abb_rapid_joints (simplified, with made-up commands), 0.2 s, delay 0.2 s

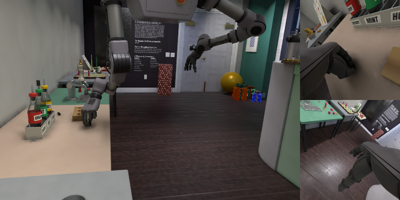R joints -44 62 132 11 -46 54, 336 -388 1040, 0 0 -100, 100 0 0, 96, tips 15 -12 123, 26 105 124, 5 106 125, -16 106 122, -40 102 103. L joints -16 -4 79 -25 -95 149, 167 329 775, -2 2 -100, 81 -59 -3, 10, tips 14 -32 124, 21 -57 125, 5 -57 125, -11 -40 64, -27 -38 57. Torso joints 631. Base. Camera -987 422 1188, 91 -35 -24, -35 -93 3
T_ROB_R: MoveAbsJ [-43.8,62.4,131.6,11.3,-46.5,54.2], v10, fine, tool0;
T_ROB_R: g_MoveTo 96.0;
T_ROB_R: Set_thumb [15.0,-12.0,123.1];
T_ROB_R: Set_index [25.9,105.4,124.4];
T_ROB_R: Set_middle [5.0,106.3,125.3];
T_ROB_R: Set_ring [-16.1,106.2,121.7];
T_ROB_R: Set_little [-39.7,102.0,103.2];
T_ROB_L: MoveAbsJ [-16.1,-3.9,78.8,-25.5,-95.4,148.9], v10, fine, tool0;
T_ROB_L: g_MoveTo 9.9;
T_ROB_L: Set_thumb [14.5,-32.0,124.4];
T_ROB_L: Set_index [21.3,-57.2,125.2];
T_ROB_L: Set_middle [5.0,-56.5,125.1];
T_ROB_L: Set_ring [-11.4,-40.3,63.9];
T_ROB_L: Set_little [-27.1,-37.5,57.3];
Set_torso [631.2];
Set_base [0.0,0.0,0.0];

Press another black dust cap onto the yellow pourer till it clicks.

T_ROB_R: MoveAbsJ [-44.0,62.7,131.6,11.1,-46.3,54.7], v10, fine, tool0;
T_ROB_L: MoveAbsJ [-16.1,-4.0,78.6,-25.6,-95.4,148.9], v10, fine, tool0;
T_ROB_L: g_MoveTo 0.0;
T_ROB_L: Set_thumb [18.4,-63.3,111.0];
T_ROB_L: Set_index [20.3,-41.2,119.0];
T_ROB_L: Set_middle [5.0,-41.5,118.0];
T_ROB_L: Set_ring [-11.4,-40.3,59.6];
T_ROB_L: Set_little [-27.1,-37.5,54.6];
Set_base [-0.1,0.0,0.0];
